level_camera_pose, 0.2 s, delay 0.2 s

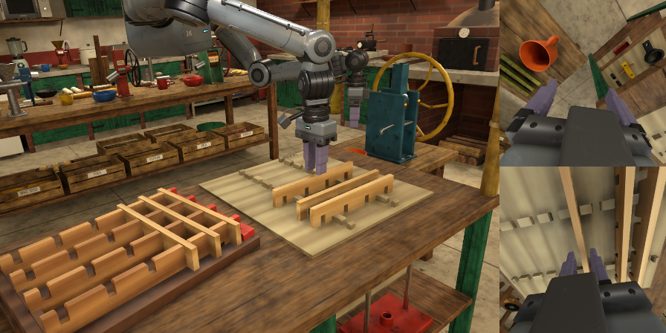R 143 359 894, 0 100 0, 58 0 -81, 28. L 352 367 1335, 0 100 0, -29 0 -96, 94. Base. Camera 435, -2 36 93, 100 6 0
R536590473500600500558500419028 L588592584500600500471500404094 B500500500

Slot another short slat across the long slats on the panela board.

R536598474500600500558500419028
